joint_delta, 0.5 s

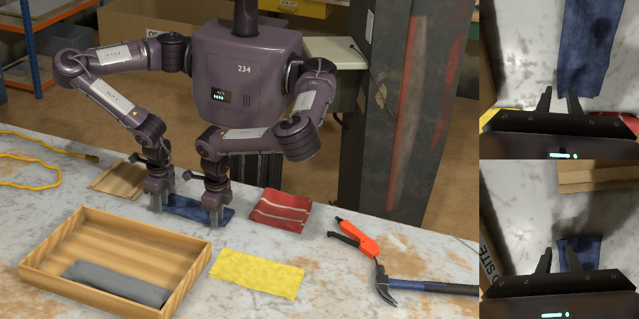R joints 92 45 -126 132 -63 -17 81, 267 -174 32, -7 0 -100, -100 1 7, 28. L joints 87 10 -116 117 -67 -10 -76, 266 12 31, -8 0 -100, -100 0 8, 28. Torso joints 748. Base. Camera 1565 563 1114, -80 -30 -53, -37 93 3

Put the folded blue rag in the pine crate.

R451509520475501475469500 L483496483480517483483500 T498 B500500500
